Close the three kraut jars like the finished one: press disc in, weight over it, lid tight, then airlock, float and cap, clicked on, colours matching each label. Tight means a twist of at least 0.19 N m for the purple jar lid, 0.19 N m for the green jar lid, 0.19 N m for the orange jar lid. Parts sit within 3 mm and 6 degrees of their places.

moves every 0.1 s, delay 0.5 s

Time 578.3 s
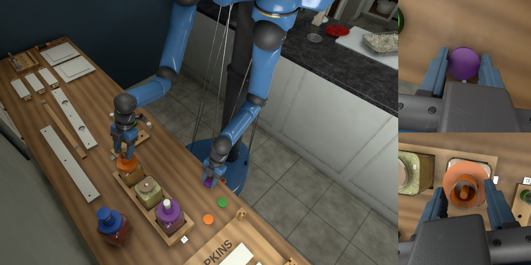C552 R429713383483594470413500549051e468686470 L516766378479594473421500562043e573707460

R478515542500507499500 L474456470
R476523547500508499500 L474456470500501499500
R477527549501508500500 L475456471
R477528548501508500500 L476455471500501500500
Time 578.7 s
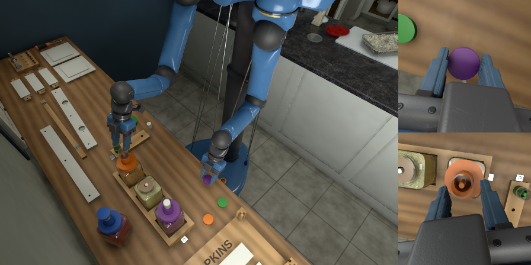C552 R428699387482594470413500550041e466684469 L512747373479594473421500561043e567709452

R477528547500509500500 L476456470
R478529547500509501500 L476457470
R478530547501508500500 L474459468498500502500
R477529547500508500500 L472463467497501502500
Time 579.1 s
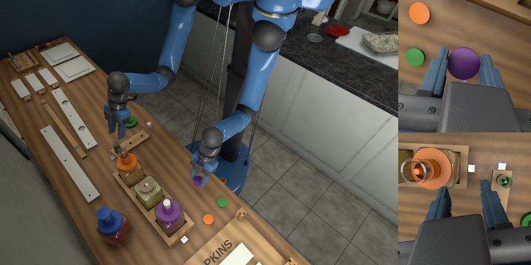C552 R420705403481594471418501558041e465691480 L502730362479594473422500562043e557708437

R477529547500509500500 L473475468499501500500
R478529547501509500500 L475489471502500499500
R477529547501508501500 L482503478
R478529547500508501500 L489511486
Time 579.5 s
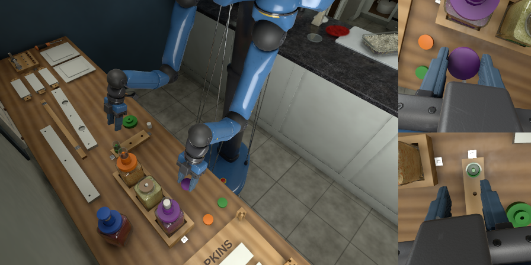C552 R410718424477594475426500568041e467700495 L491710348479594473422500563043e542701417

R478529548500509500500 L496509494
R478528547500509500500 L500503499
R479526544500508501500
R482524539501507501500
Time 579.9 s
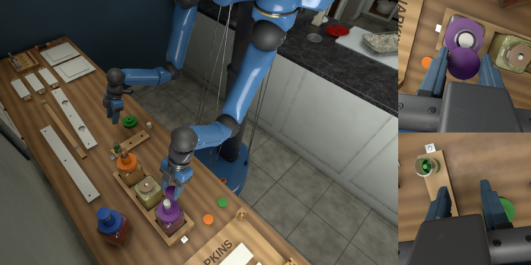C552 R399731445474594478436500577041e470705508 L479699334479594473423500563043e531690403

R486521528501505500500 L500500500
R491517517
R496510508
hold
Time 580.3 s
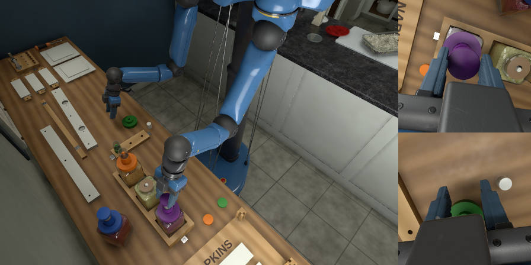C552 R388746469471594482448501585041e474707518 L476703330478594473422500563043e530689401

hold
hold
hold
R500505500 L500502500
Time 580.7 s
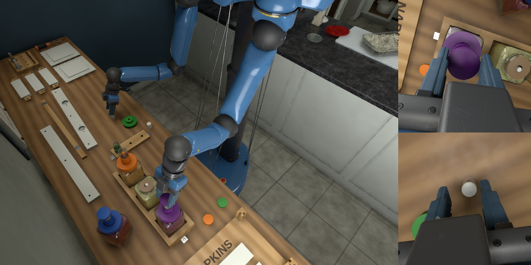C552 R382755480470594484453500588041e474707520 L476703331478594473422500563043e530689401

R500511500 L500505500
R500511500 L500507500
R501508500 L500507501
R501506500 L500506501
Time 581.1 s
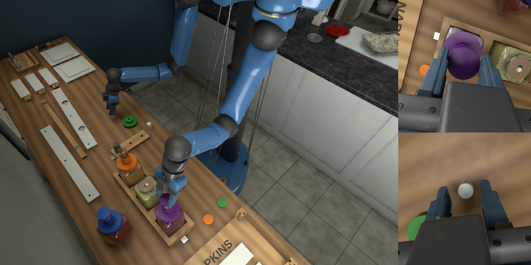C552 R383755480470594484453500588041e474707519 L476703330478594473422500563043e530689401

R500505500 L500505500
R500503500 L500503500
R500501500
hold
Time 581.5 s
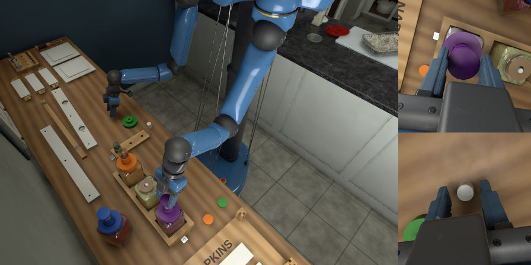C552 R382758480470594484453500588041e474707520 L476705330478594473422500563043e530689402

hold
L500505499
L500509498
L500513498
